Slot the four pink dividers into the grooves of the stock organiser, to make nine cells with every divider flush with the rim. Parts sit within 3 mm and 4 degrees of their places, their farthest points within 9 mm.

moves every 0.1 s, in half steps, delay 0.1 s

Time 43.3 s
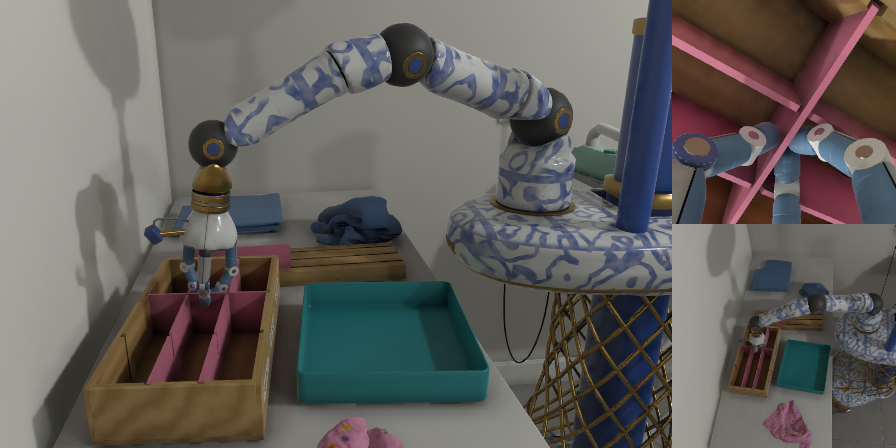C519 R448606472489599498496501600010t500486646i509508646m491508646e527512492

R501468502t500491500i511504501m487505501
R502444510t500497500m490504501
R503422523m497501500
R504416549499498503500i501500500m501500500
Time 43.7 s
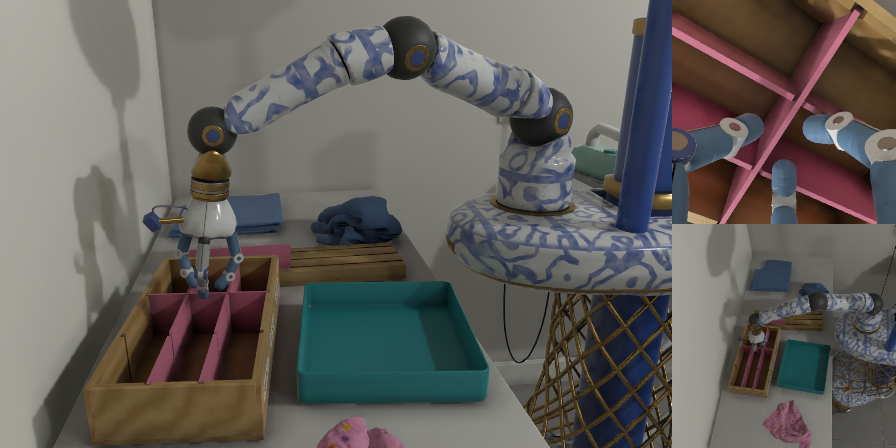C519 R448595474489599498496501600035t500475646i521513647m477513646e530506493

R507426576500496504500
R510448596500494504500
R511468607500494504500
R511486613501494506500
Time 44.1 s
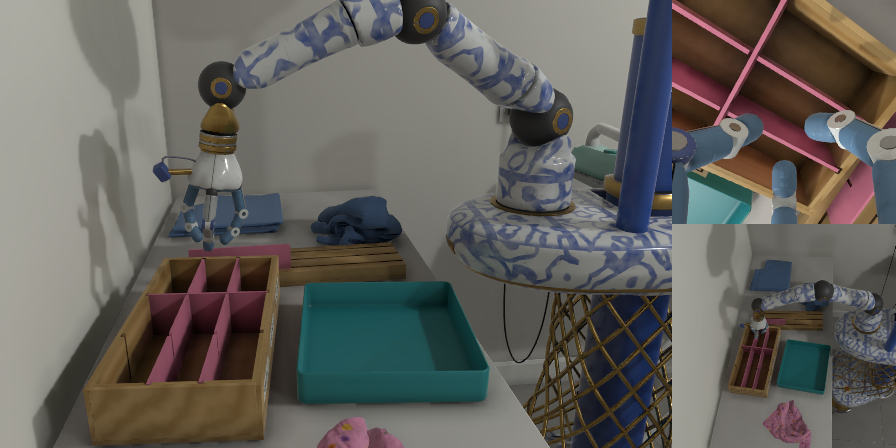C519 R449584489486599497493502600034t500475646i522512647m479513646e534492503

R511498613501494506500
R513512612501494506500
R512526606501496506500
R509544590501496506500
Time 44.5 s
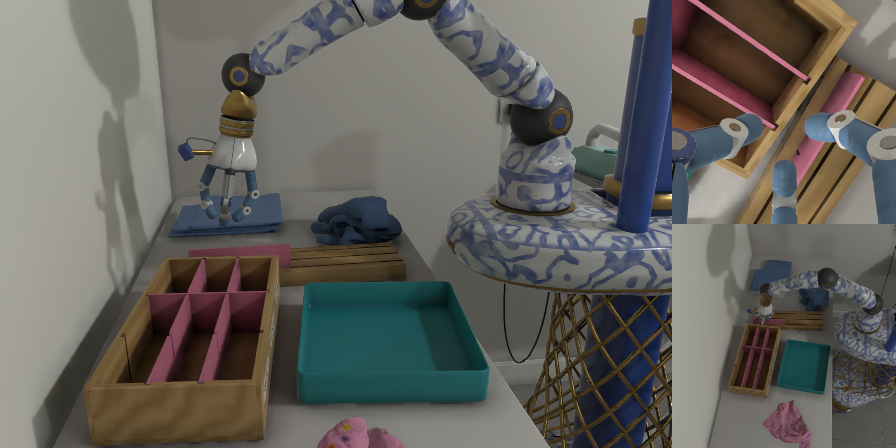C519 R451584513481598496488502599034t500475646i522512647m479513646e536486514

R507556569
R504552538501498502500
R502538514
R501518502
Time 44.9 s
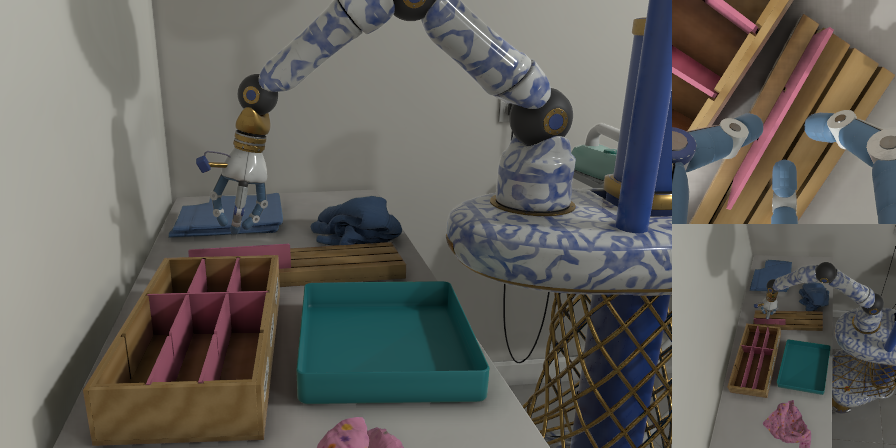C519 R452595525478598496486501599034t500475646i522512647m479513646e533488519

hold
hold
hold
R500506500t500502500i497499500m502498500
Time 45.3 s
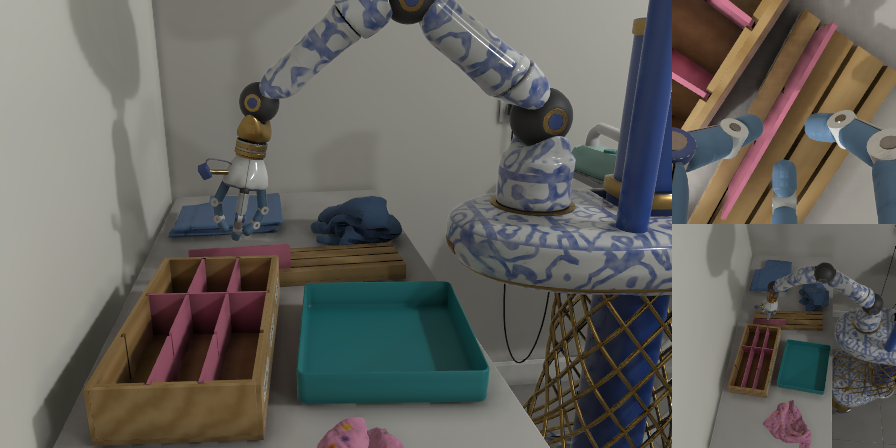C519 R452596525478598496486501599034t500475646i522512647m479513646e533489519

R498516501t500504500i496498500m504497500
R499528503t500504500i496497500
R500536500t500504500i496497500m504498500
R502536499t500504500i496497500m504498500
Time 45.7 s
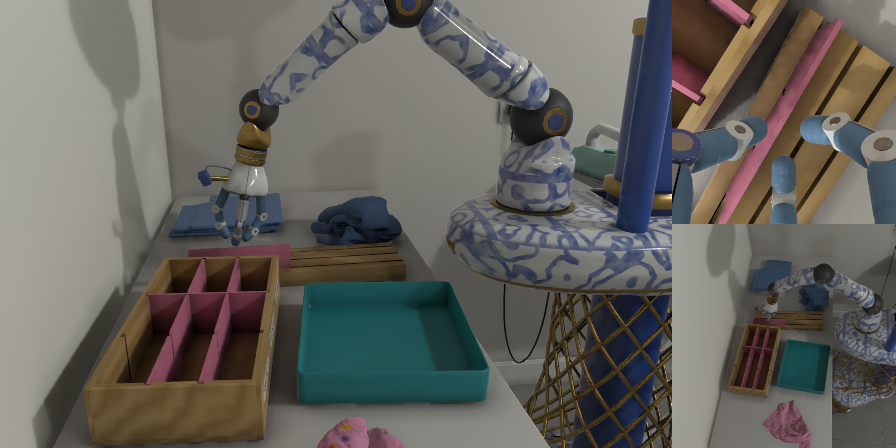C519 R452602525479598496486501599024t500480646i517510647m483510646e531491519

R501528497t500504500i495498500m504498500
R501516497t500504500i495498500m504498500
R501508497t500504500i495498500m504497500
Rt500504500i495497500m504497500
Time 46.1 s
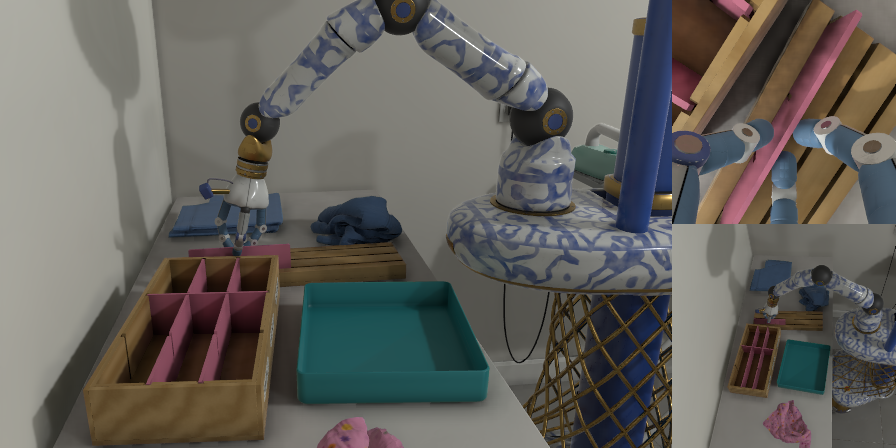C519 R452606525478598496486501599014t500484646i512508647m487508647e529493519

Rt500504500i495497500m504497500
R500500500t500504500i495497500m504498500
Rt500505500i495497499m505498500
Rt500499500i499499499m505497500
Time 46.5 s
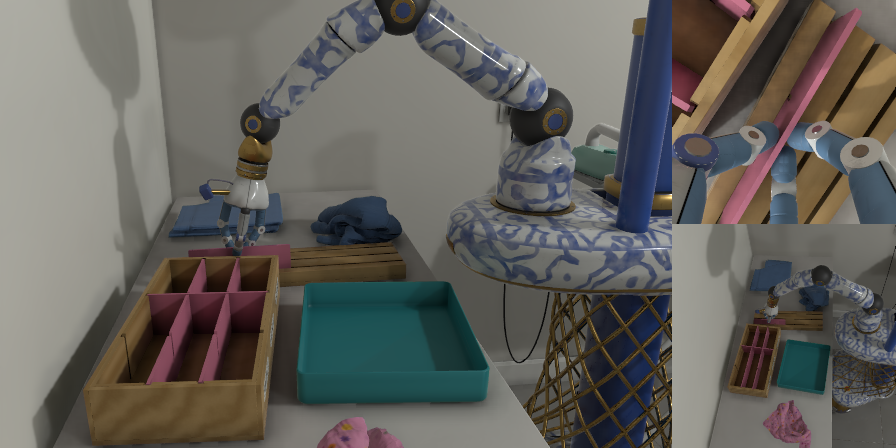C519 R452606525478598496486501599006t500488647i508505647m491506647e529493519

Rm505497499
Rt500507497i492494495m507495495
Rt500521489i477486483m521487483
R500498500t500531481i466480469m531481469
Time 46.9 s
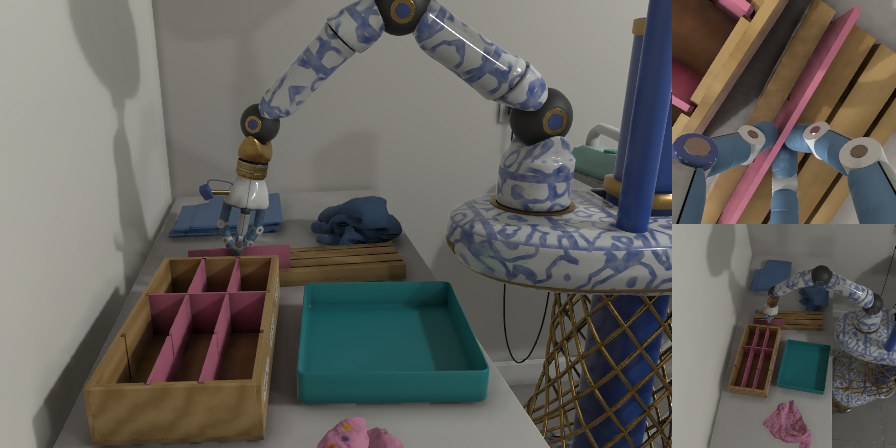C519 R452606525478598496486501599000t500489646i506504646m495504646e529493519

R500488500t500531478i464479464m534480464
R500472500m533480465
R500448500i466479465
R501426497
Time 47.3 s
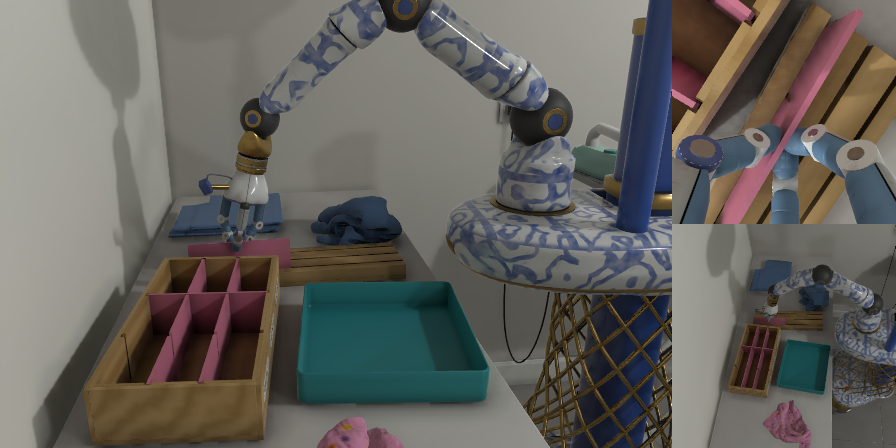C519 R452600525478598496486501599000t500490646i505504645m495504646e531491519

R499408487
R499404472
R496414447500502500500
R497430425500504500500
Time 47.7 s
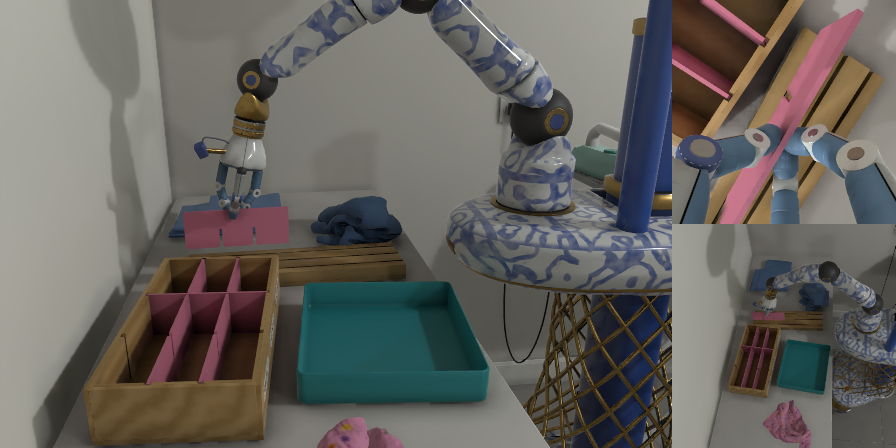C519 R452581519478597496487501599000t500490646i505504645m495504645e538483516

R495448410502504499500
R495464401501504497500
R493476396499504498500
R495484395
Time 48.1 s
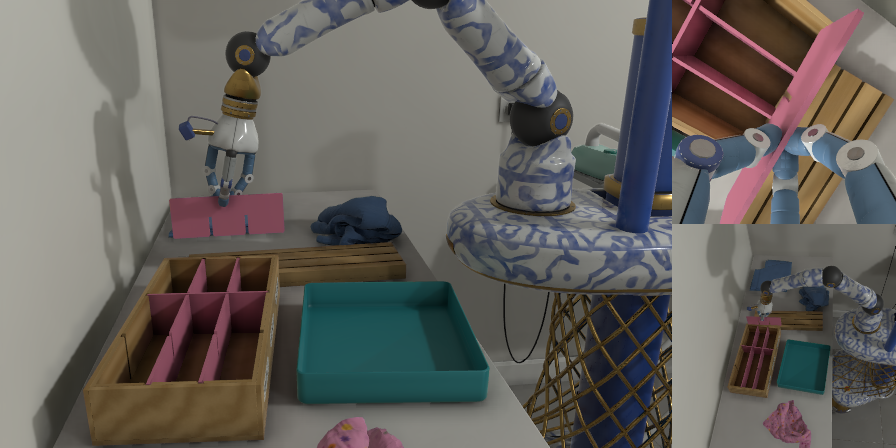C519 R451573499479598497490501599000t500490646i505504645m495504645e541484506

R494490393498502501500
R496496392500504500500
R494500393
R494502393501504502500
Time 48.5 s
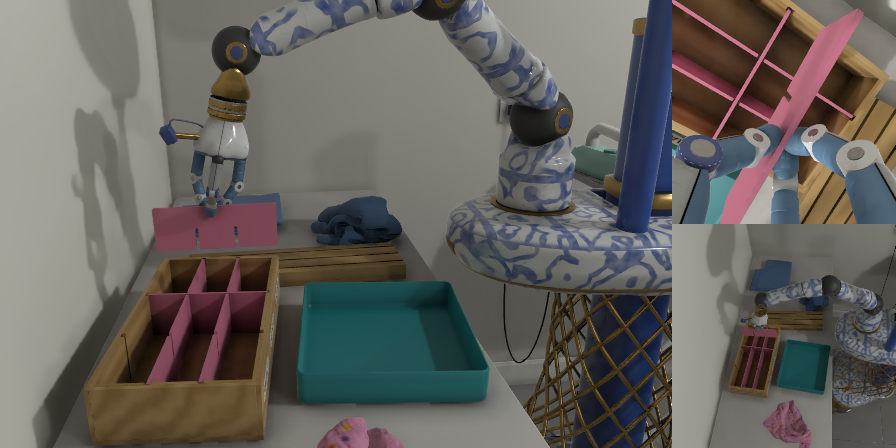C519 R450572477479598498492500600000t500490646i505504645m495504645e540489496

R494506393
R495510395498504501500
R495516395
R496524397498502501500
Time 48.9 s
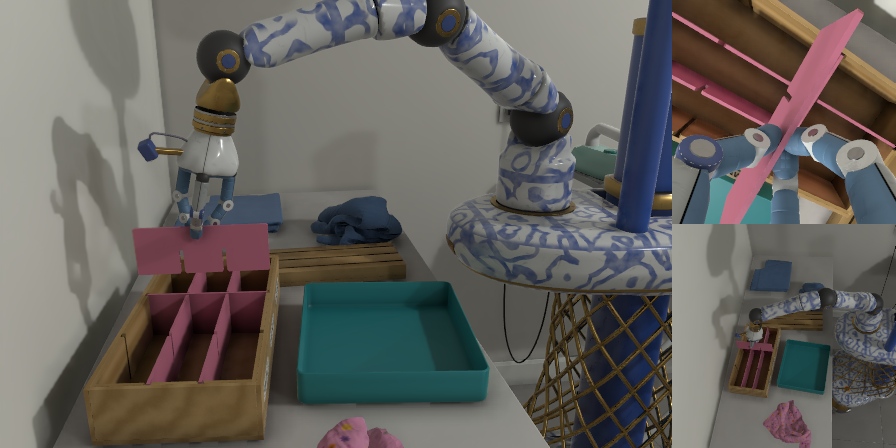C519 R449574455479598499495500600000t500490646i505504645m495504645e537501486

R496536412498502501500
R497544434
R497540460498502501500
R498530481
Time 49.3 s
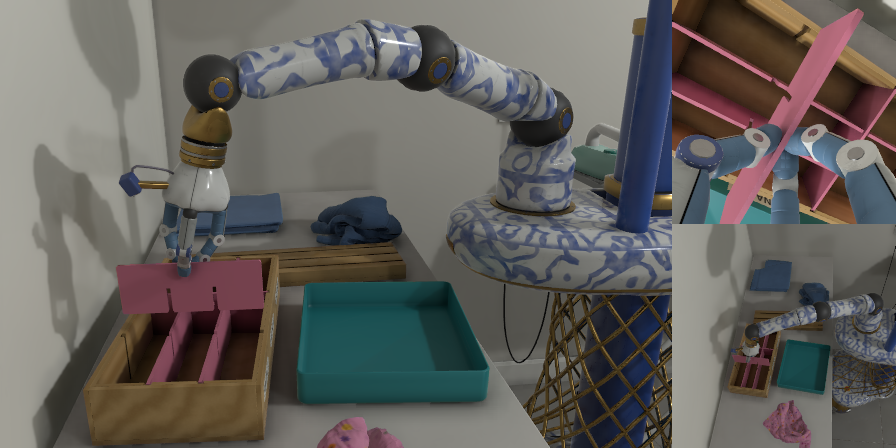C519 R449582440479598499497500600000t500490646i505504645m495504645e533515480

hold
R500504500
hold
R501500502
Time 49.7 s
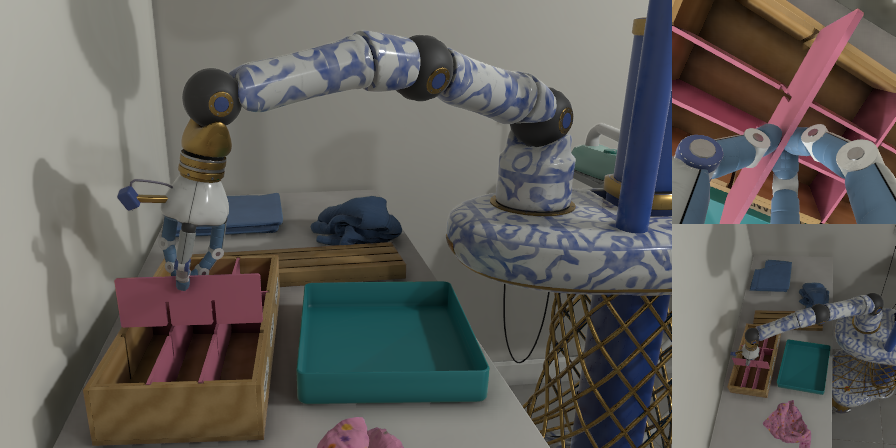C519 R449584439478598498497501600000t500490646i505504645m495504645e533516480

hold
hold
hold
R499504498
R499508498501500502500
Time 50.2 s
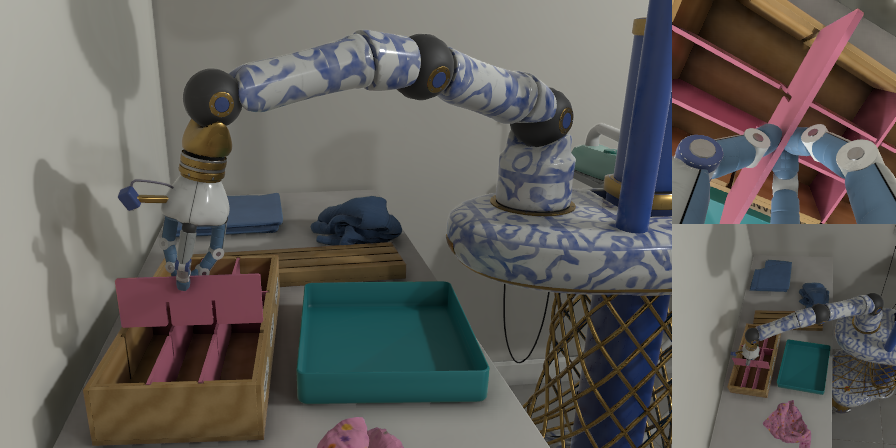C519 R449584439478598498497501600000t500490646i505504645m495504645e533516480

R501510497
R501510497
R500512500
R498512501
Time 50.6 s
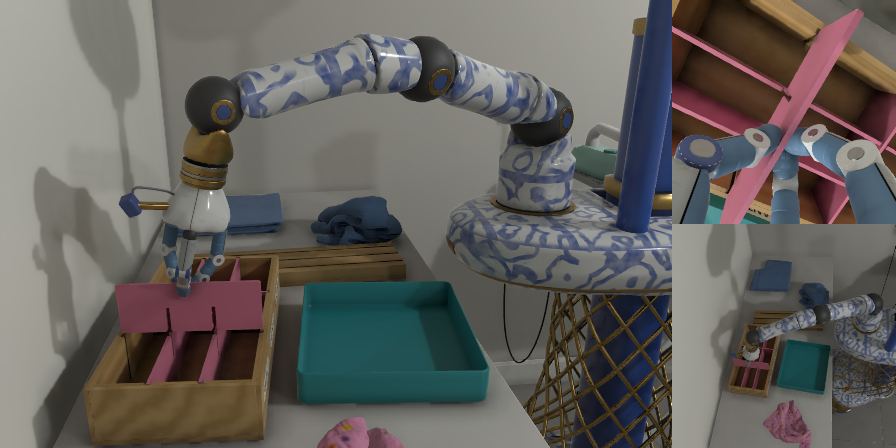C519 R449587439478597499497500600000t500490646i505504645m495504645e533517479

R501510502
R500510500
R500510500
R500512500
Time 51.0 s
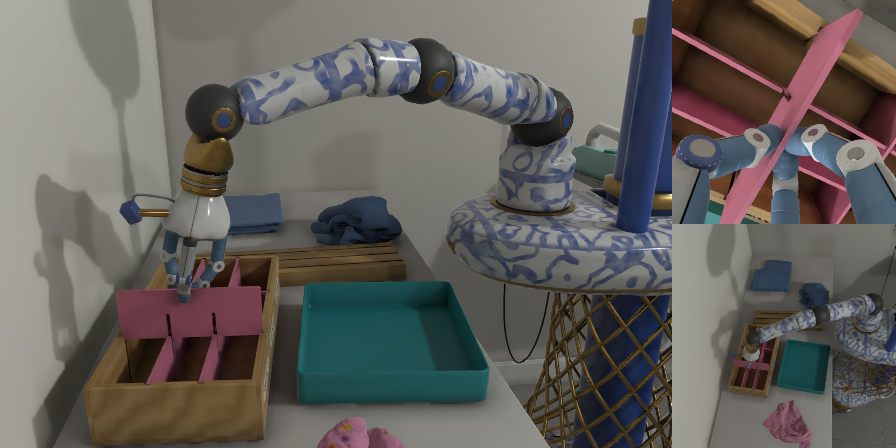C519 R449589439478597499497501600000t500490646i505504645m495504645e533518479

R501510502
hold
R500502500
hold
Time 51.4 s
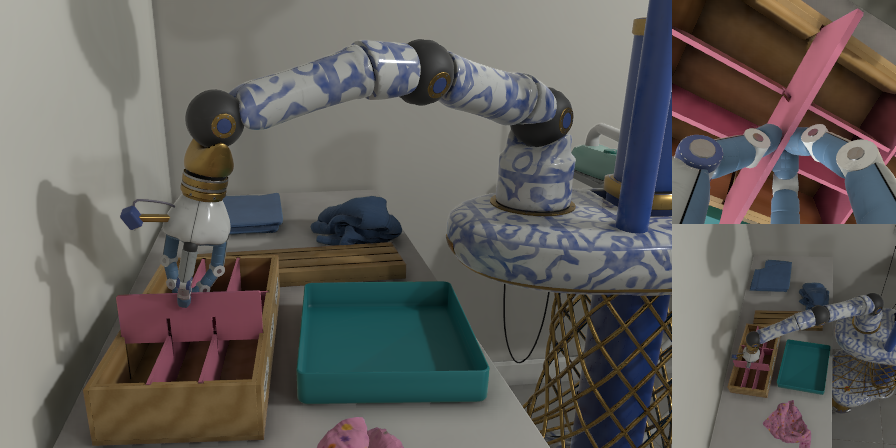C519 R449590439478597499497501600000t500490646i505504645m495504645e533518479

hold
R500508500
R499518498
R499530498
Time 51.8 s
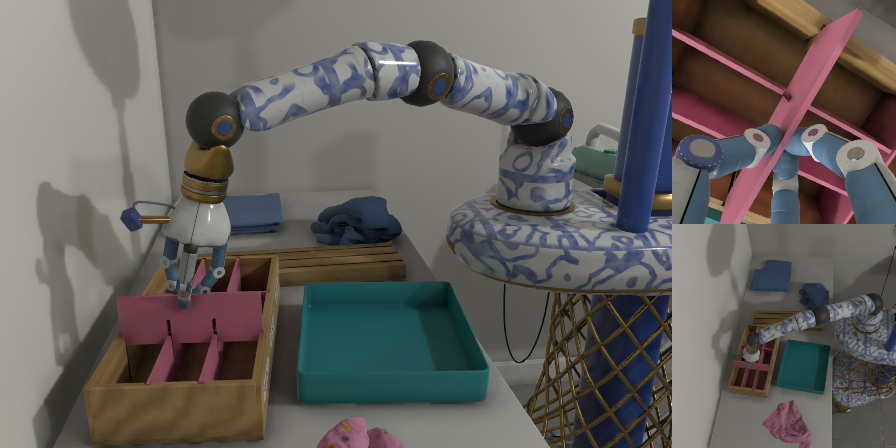C519 R449592439478597499497501600000t500490646i505504645m495504645e533519479

R500538500
R502544499
R500546500
R500542500
